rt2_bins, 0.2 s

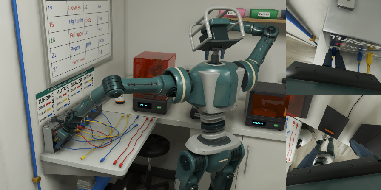R 334 -249 428, 0 0 -100, 0 -100 0, 110. L 287 748 43, 34 38 -86, 74 -67 0, 12. Base. Camera -1065 912 773, 85 -41 -33, -42 -91 2

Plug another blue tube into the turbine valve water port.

0 128 128 128 128 128 128 0 128 128 129 128 128 128 255 128 128 128
